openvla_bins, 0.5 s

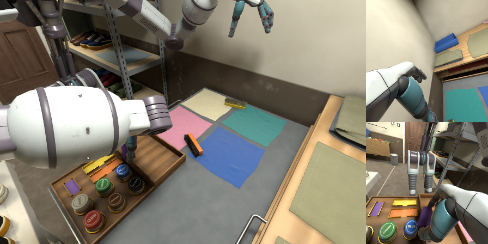R -195 96 629, -27 81 53, -37 -59 72, 37, tips 21 19 153, 21 97 154, 8 56 79. L 276 -381 740, 19 78 59, -94 -4 34, 119, tips 21 14 152, 30 -130 154, 6 -130 154. Base. Camera 606, -2 -77 -64

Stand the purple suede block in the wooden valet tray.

46 149 113 106 69 130 48 128 128 128 128 128 128 128 128 128 128 128 128 128 128 128 255 128 128 128 128 128 128 128 128 128 128 128 128
